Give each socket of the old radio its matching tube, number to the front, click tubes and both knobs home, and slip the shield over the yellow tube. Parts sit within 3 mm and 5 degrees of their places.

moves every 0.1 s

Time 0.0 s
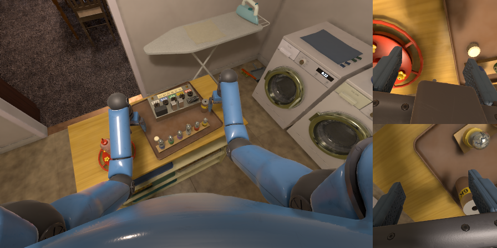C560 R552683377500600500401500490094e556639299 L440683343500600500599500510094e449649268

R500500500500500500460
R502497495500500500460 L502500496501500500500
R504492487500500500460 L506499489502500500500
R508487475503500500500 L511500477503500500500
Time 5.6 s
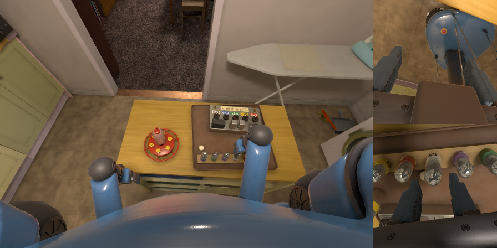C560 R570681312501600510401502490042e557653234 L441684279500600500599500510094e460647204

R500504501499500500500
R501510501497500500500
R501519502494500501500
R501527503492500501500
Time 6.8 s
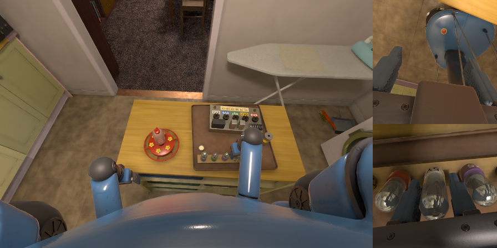C560 R571699314500600500401500489042e557653236 L441684279500600500599500510094e460647204

R500500499500500500460
hold
hold
hold
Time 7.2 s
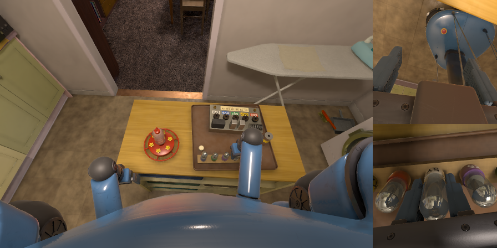C560 R571699314500600500401500489031e557653236 L441684279500600500599500510094e460647205

hold
hold
R500498501
R500492501
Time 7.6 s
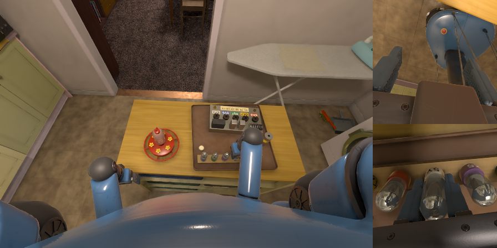C560 R571699314500600500401500489030e557653236 L441684279500600500599500510094e460647204

R500483502501498500500
R501467508504490499500
R502453517508480498500
R502447526512467495500
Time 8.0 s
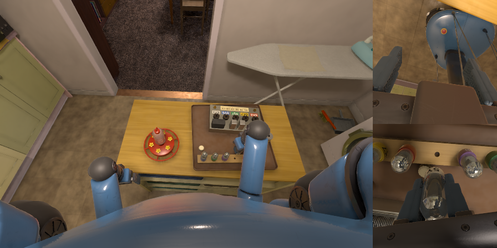C560 R572682319502600509406505467030e558654240 L441684279500600500599500510094e460647205

R501447534516457491500
R499458539513452489500
R496472542508450488500
R493487543502450487500
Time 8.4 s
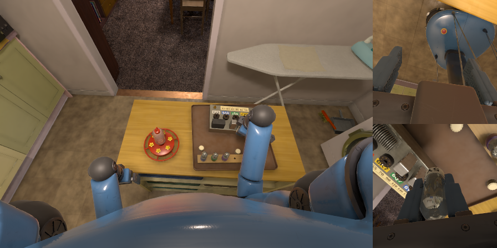C560 R570666337504596528455526415030e560654252 L441684279500600500599500510094e460647205

R490496543499450487500
R486499542498450488500
R483500540497450488500
R479504539495450489500
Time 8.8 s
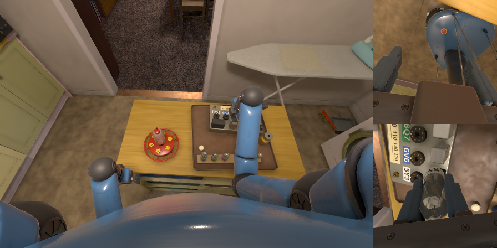C560 R564666355501597525532523408030e560651270 L441684279500600500599500510094e460647204

R476509539492451491500
R477518535487457494500
R479526531483463496500
R481527525486470498500
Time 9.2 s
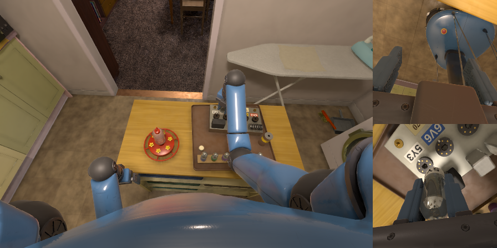C560 R554675370500600503582502443030e558644291 L441684279500600500599500510094e460647204

R486523516493478499500
R492515508499487500500
R496506501501494500500
R499501499
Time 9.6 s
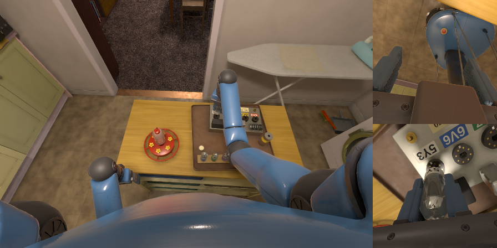C560 R550681374500600500591500458030e556641296 L441684279500600500599500510094e460647204

hold
hold
hold
R500505499
